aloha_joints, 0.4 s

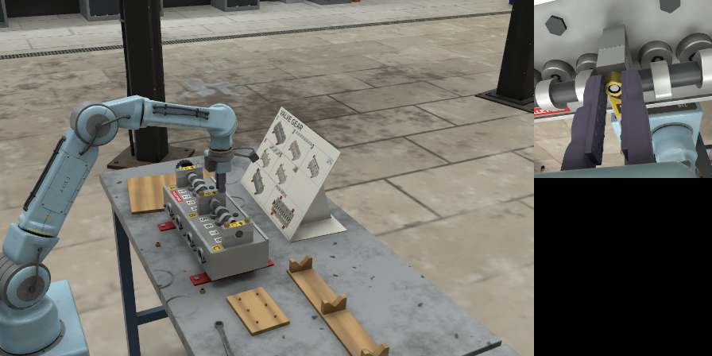R joints -22 31 -22 76 -15 90 152, 608 81 183, -1 0 -100, 2 -100 0, 12. Torso joints 438. Base. Camera 83 -1295 922, 39 81 -43, 90 -43 1
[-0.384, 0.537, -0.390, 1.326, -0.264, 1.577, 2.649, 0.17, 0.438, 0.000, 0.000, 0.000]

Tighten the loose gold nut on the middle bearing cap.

[-0.385, 0.536, -0.396, 1.327, -0.263, 1.583, 2.665, 0.31, 0.439, 0.000, 0.000, 0.000]
